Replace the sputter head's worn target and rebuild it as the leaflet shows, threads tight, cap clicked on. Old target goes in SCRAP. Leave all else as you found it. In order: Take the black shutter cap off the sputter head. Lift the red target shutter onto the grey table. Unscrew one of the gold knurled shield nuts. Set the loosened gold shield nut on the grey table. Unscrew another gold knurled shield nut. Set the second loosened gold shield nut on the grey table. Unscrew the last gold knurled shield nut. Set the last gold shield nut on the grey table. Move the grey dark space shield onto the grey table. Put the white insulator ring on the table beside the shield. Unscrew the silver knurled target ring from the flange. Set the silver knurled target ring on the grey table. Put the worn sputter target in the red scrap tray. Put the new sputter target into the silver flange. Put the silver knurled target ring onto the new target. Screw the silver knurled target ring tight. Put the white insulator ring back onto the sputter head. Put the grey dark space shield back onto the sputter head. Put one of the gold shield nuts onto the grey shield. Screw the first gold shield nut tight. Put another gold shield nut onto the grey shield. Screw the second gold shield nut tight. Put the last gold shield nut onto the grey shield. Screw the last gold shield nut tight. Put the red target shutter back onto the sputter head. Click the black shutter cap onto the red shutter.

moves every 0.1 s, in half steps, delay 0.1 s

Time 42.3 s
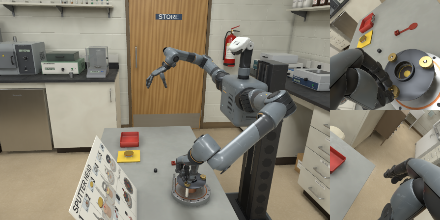C519 R489598653500600501401500489096t517487622i529606623m506607625r482607621e576565718 L526645461499600500537501407006t516464623i524442624m506442625r487459566e607570472

L500504500496610499500
L498504501496610499500
L498502501497610497500e426506522
L499502502494610498500
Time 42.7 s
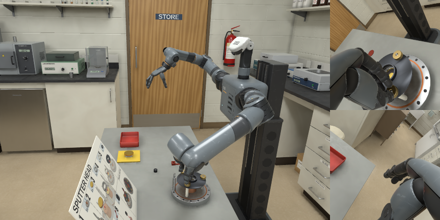C519 R489598653500600501401500489096t517487622i529606623m506607625r482607621e576565718 L525645461498600501457500410006t516464623i524442624m506442625r487459566e589576473

L499502502494610498500
L499502502496612499500
L499502502496612499500
L500502500494610500500
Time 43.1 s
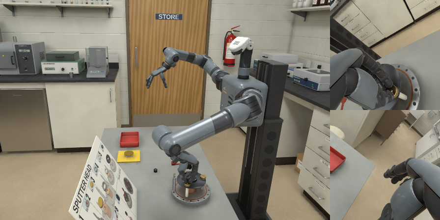C519 R489598653500600501401500489096t517487622i529606623m506607625r482607621e576565718 L525645462499600501404499471006t516464623i524442624m506442625r487459566e581574477

L500500500495610503500e528470495
L502500501496610501500
L502500501496610501500
L500498500496610501500
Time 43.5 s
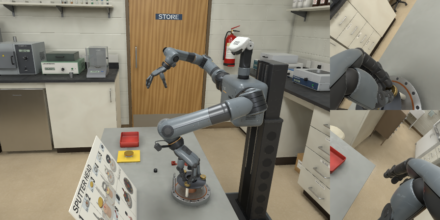C519 R489598653500600501401500489096t517487622i529606623m506607625r482607621e576565718 L525645462499600501414499551006t516464623i524442624m506442625r487459566e587568476

L502498499498610501500
L502498499498610501500
L502498501498610501500
L502498501498608501500
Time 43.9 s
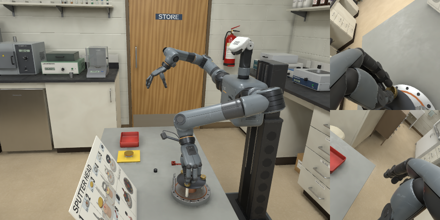C519 R489598653500600501401500489096t517487622i529606623m506607625r482607621e576565718 L525645462500600500479500598006t516464623i524442624m506442625r487459566e603565473

L502498499499608504500
L503498497499604502500e596508513
L503498497499596502500
L501500498499570504500
